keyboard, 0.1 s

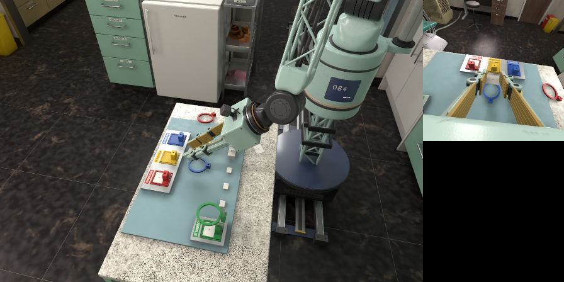R -58 695 621, -72 68 16, 21 -1 98, 40. Base. Camera 788, 0 73 69, 100 0 0

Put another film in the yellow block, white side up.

> a19 r1 w5 l1 x4
